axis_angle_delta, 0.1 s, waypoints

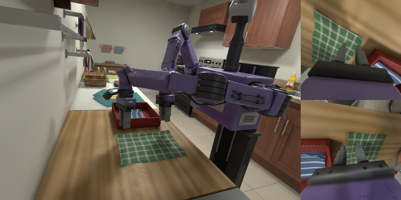R 360 -27 77, -2 26 -97, -27 93 25, 30. L 568 7 76, 0 16 -99, 27 -95 -15, 30. Base. Camera 689 623 393, -33 -90 -30, -94 31 11

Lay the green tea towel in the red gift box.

right position: 2.5 0.7 1.9; rotation: -0.29 -0.22 0.93 17.5
left position: -1.9 5.5 1.8; rotation: -0.20 -0.13 0.97 16.8
base: 0.0 0.0 0.0
